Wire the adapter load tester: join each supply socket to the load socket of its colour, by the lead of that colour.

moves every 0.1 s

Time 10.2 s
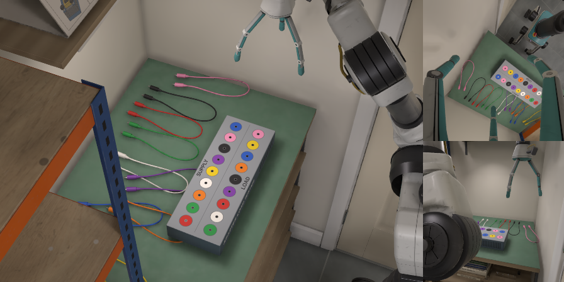C552 R533794552500600500471500404175t500404700i583548700m417548700e572720468

R501499499
R501497499t500506500i495497500m505497500
R501496499t500512500i490494500m510494500
R501495498t500511500i490494500m510494500
R501494498t500511500i491495500m509495500
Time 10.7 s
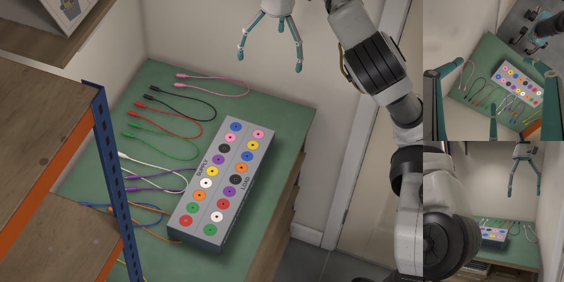C552 R533793552500600500471500404160t500414700i575543700m425543700e572720468

Rt500511500i490495500m510495500
Rt500511500i491495500m509495500
Rt500511500i491495500m509495500
Rt500511500i491494500m509494500
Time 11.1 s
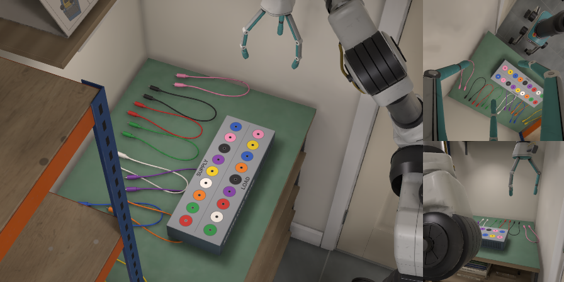C552 R533792552500600500471500404128t500430700i561536700m439536700e572720468

Rt500511500i491494500m509494500
Rt500511500i490494500m510494500
Rt500511500i490495500m510495500
Rt500511500i490495500m510495500
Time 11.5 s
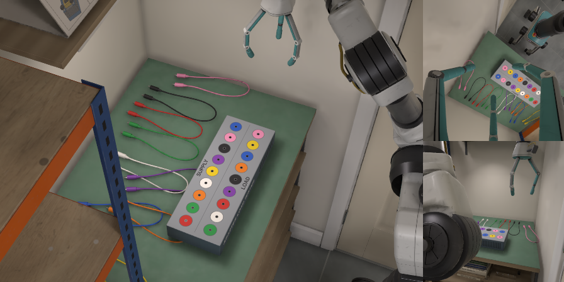C552 R533792552500600500471500404098t500446700i548528700m452528700e572720468

R501498497t500512500i490494500m510494500
R501497497t500512500i490494500m510494500
Rt500512500i490494500m510494500
Rt500512500i489494500m511494500
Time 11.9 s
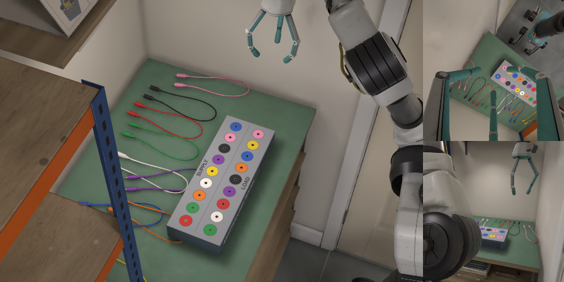C552 R533792552500600500471500404067t500462700i535520700m465520700e572720468

Rt500513500i489494500m511494500
Rt500513500i489494500m511494500
Rt500506500i489493500m511493500
R502496498t500505500i495497500m505497500
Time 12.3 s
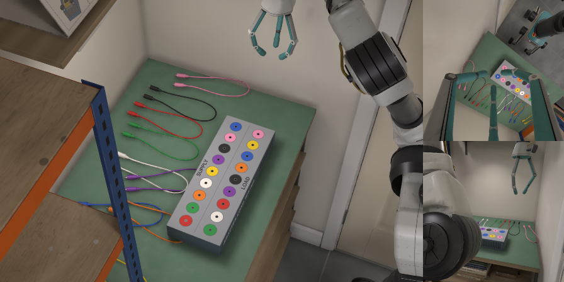C552 R533792552500600500471500404035t500478700i521512700m479512700e573720468

R503488498500500501500t500502499e502491503
R504477498t500510498i491495497m509495497e504483502
R504469498501500501500t500501500i498499500m502499500e503478502
R502468498t500506498i492495497m508495497e498479503
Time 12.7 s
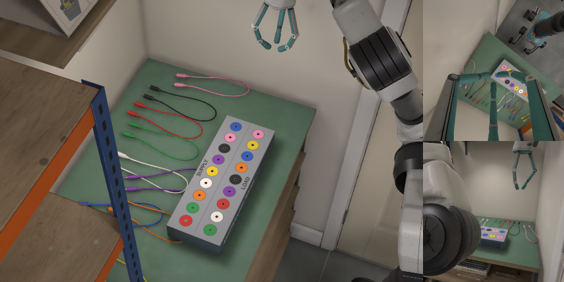C552 R534785551499600500471500404019t500484699i514508698m486508698e574716467

R498473499t500496501i503502501m497502501e495481504
R497481499500500499500i503502501m497502501e494482505
R498491499
hold
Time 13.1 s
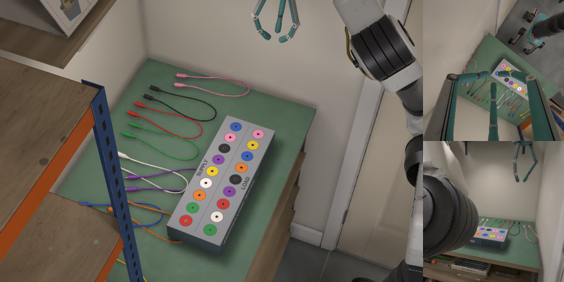C552 R533778552500600500471500404026t500481700i516510699m484510699e573709468

R499501499
hold
R501497499500500500500
R502497498
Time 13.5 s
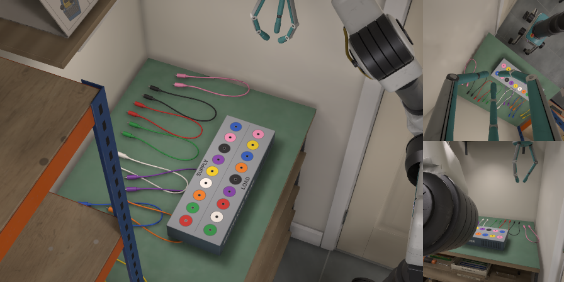C552 R533779552500600500471500404026t500481700i517510699m483510699e573709468

hold
B502505499
B507515497
B512527494
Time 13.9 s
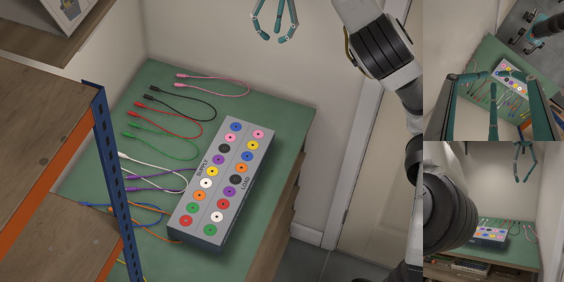C552 R532779551500600499470499405026t500481700i517510699m483510699e571709466

B516537492
B520546491
B524553489
B526557488
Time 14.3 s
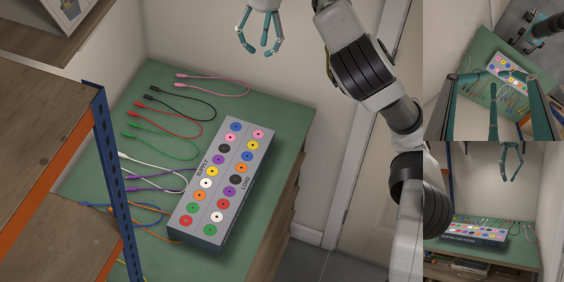C552 R521778537500600500468500405026t500481700i517510699m483510699e559710451

B527560487
B528561487
B528560487
B526557488
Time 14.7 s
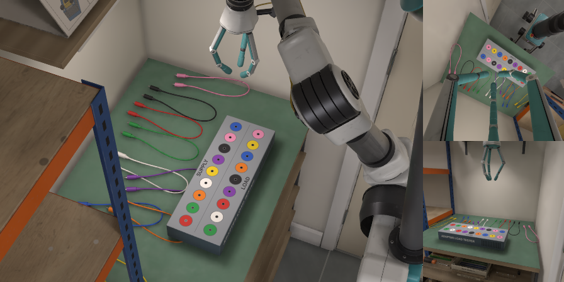C552 R506778520500600500464500407026t500481700i517510699m483510699e541709433

B524552489
B521546490
B517537492
B512528494
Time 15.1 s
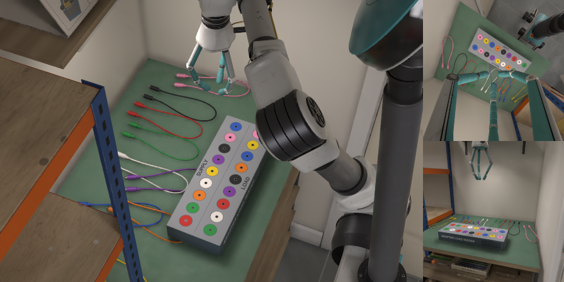C552 R494778507500600500461500408026t500481700i517510699m483510699e527709421

B508517497
hold
hold
hold
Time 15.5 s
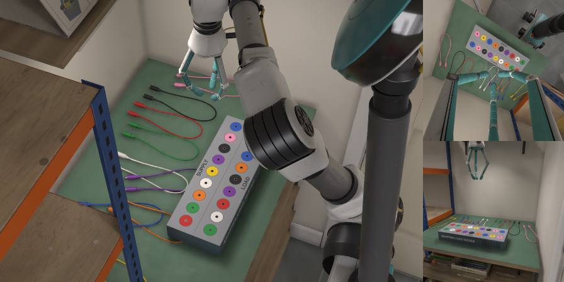C552 R491778504500600500461500408026t500481700i517510699m483510699e523709418

hold
hold
hold
hold
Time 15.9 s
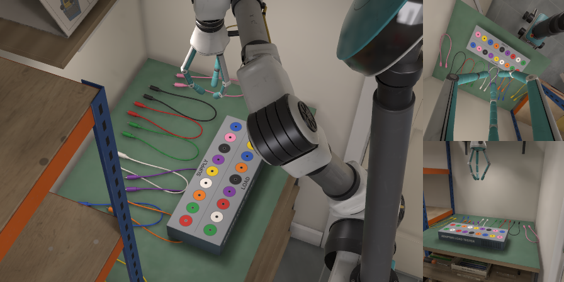C552 R492779505500600500461500408026t500481700i517510699m483510699e523709418

hold
hold
hold
R502500498500500499500
R509504496498499496500
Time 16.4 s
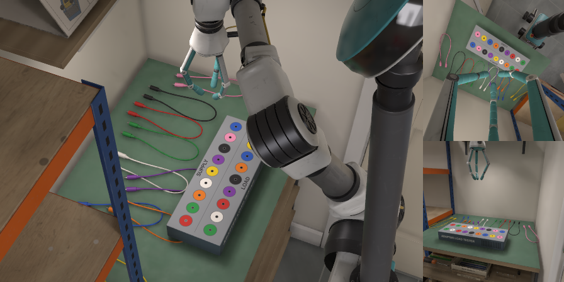C552 R492779505500600500461500408026t500481700i517510699m483510699e523709417

R519510493496498491500
R534518489493497485500
R548523486491497479500e490506509
R564525482487498473500e488508513
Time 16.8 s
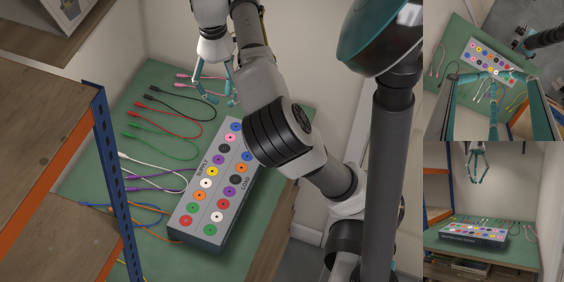C552 R503784502516599493464499407026t500481700i517510699m483510699e521711418

R576523480484499468500e485509518
R584517479481501466500e483511523
R588510478479504466500e483511528
R590502478478507467500e485511534
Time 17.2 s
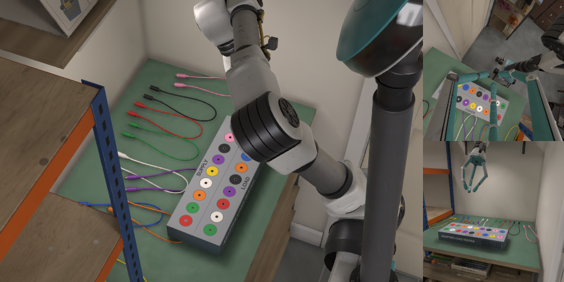C552 R533790494551582474462494408026t500481700i517510699m483510699e517714424

R591495478478510468500e487511539
R591488477477513468500e490511545
R591482475476516469500e494511551
R589476473476519471500e499511559
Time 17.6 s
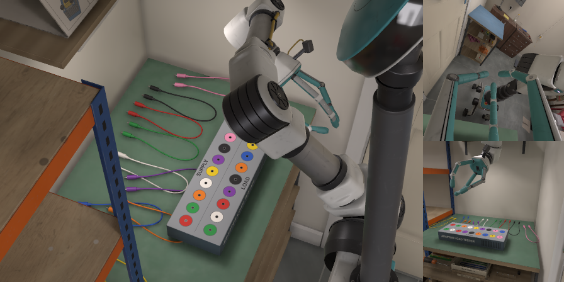C552 R565785484569548447445487417026t500481700i517510699m483510699e514716438

R588472470475522473500e505511565
R587469466475525476500e510514572
R586467462474527479500e510525580
R584465456474531482500e512538589
